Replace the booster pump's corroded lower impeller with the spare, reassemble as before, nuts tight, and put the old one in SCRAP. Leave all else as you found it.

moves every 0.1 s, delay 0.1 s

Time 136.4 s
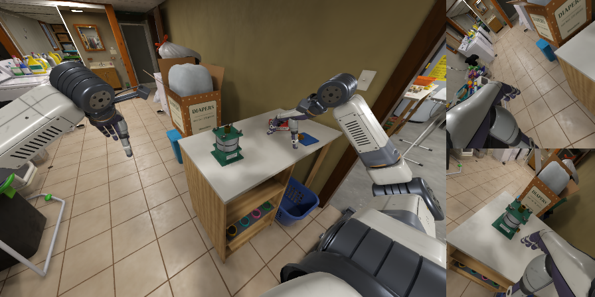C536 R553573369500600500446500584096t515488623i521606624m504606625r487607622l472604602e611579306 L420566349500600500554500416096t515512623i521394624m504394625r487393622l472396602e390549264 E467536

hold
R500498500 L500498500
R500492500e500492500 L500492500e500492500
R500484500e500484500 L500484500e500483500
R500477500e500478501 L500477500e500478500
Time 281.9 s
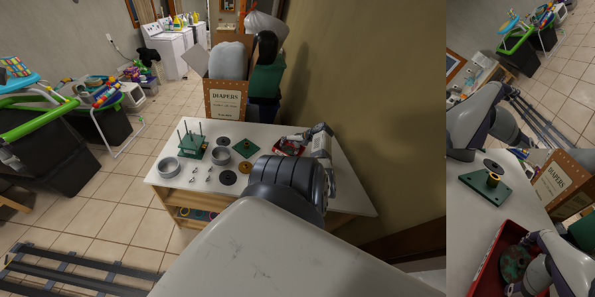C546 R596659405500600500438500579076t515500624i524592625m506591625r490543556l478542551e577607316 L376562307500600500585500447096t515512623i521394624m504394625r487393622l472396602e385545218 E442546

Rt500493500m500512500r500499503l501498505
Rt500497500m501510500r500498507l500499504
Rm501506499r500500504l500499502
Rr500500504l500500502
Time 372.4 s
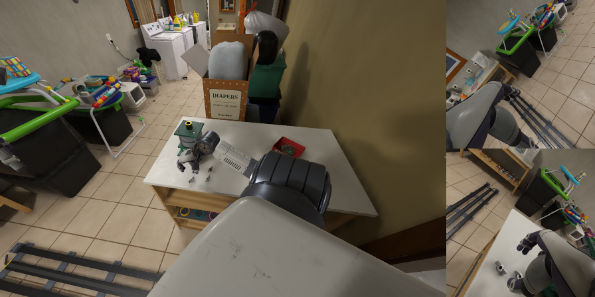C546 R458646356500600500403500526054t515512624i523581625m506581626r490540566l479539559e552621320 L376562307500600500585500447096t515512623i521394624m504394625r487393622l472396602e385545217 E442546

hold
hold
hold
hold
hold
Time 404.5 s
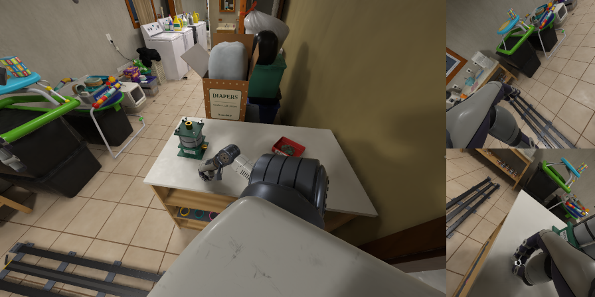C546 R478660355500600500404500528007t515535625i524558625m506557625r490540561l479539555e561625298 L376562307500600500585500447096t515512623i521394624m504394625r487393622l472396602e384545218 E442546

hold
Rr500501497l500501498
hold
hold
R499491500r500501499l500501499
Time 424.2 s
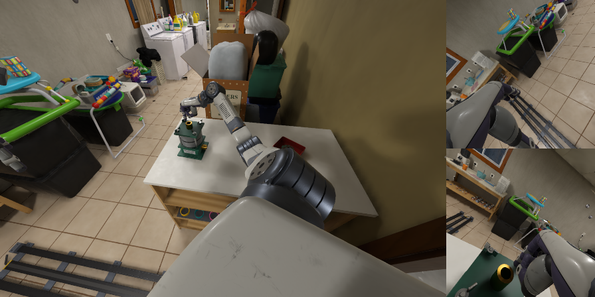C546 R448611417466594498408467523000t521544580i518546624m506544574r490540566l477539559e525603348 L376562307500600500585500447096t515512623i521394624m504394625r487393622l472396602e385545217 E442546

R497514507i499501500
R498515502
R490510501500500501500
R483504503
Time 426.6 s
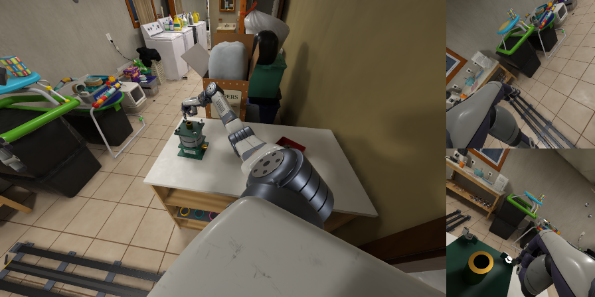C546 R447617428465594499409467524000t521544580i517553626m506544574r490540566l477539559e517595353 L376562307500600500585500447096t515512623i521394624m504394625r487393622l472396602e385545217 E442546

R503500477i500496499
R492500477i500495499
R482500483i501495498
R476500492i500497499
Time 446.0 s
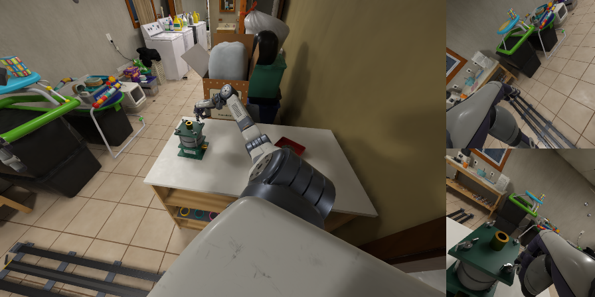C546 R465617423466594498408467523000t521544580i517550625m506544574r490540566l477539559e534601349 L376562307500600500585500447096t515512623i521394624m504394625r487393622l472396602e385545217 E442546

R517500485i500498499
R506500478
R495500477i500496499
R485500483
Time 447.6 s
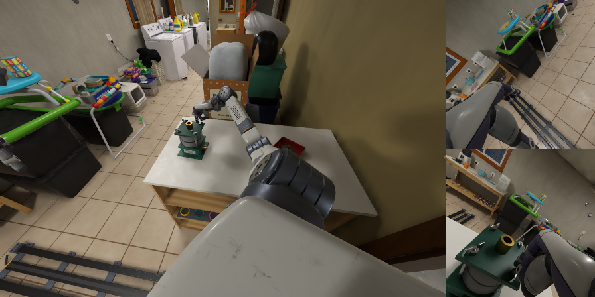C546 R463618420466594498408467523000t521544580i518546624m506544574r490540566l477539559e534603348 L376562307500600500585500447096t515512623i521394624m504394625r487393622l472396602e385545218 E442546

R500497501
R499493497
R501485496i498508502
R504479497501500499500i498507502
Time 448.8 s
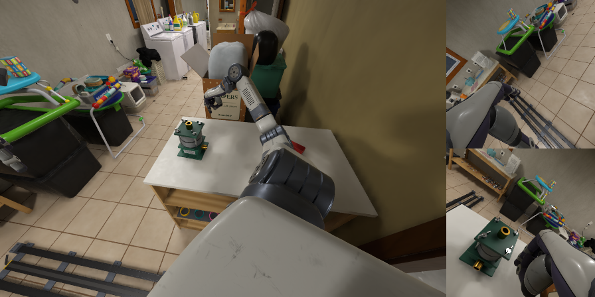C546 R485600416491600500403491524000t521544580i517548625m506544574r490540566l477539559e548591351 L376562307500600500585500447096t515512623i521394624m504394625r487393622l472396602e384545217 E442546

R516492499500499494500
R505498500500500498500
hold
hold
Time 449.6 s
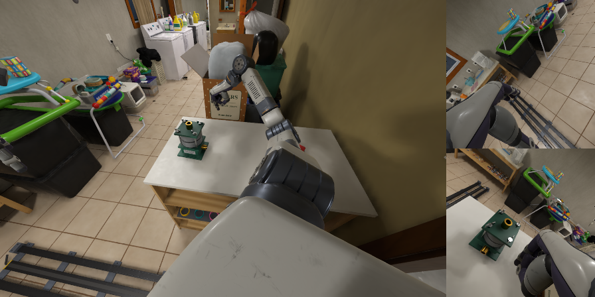C546 R493596416500600500403500523000t521544583i517550625m506544575r490540566l477539559e551587352 L376562307500600500585500447096t515512623i521394624m504394625r487393622l472396602e384545217 E442546

Rt495450532i503544498m498555543r498544552l497525546
Rt497456512i505531495m499552526r498561539l493555538
Rt499474499m500536507r499549515l494562513
Rt499489498m500517500r500525500l498536497
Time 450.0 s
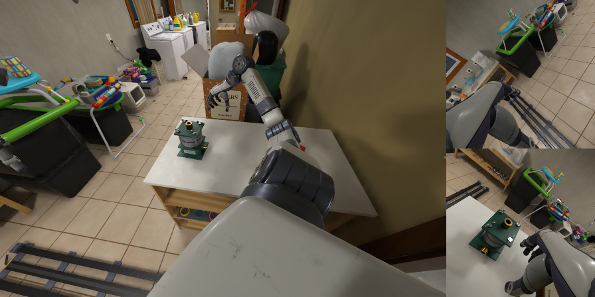C546 R493596416500600500403500523081t516499625i519600626m504590625r488579622l474564608e552587352 L376562307500600500585500447096t515512623i521394624m504394625r487393622l472396602e385545217 E442546

Rr500512498l501514495
Rl501506497
hold
hold
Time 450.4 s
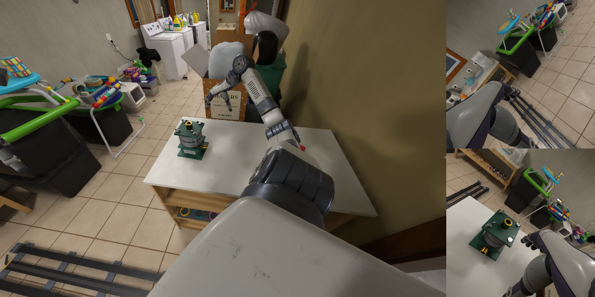C546 R493596416500600500403500523096t515488623i521606624m504606625r488606622l472602604e551587352 L376562307500600500585500447096t515512623i521394624m504394625r487393622l472396602e385545217 E442546

hold
hold
hold
hold
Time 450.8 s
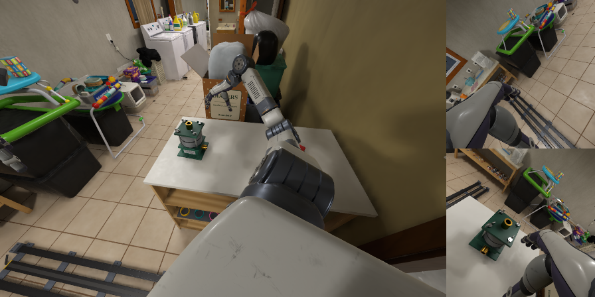C546 R493596416500600500403500523096t515488623i521606624m504607625r488607622l472604602e551587352 L376562307500600500585500447096t515512623i521394624m504394625r487393622l472396602e385545217 E442546

hold
hold
hold
hold
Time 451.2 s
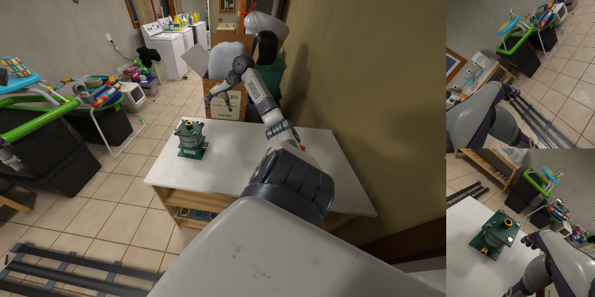C546 R493596416500600500403500523096t515488623i521606624m504607625r488607622l472604602e551587352 L376562307500600500585500447096t515512623i521394624m504394625r487393622l472396602e385545217 E442546

done
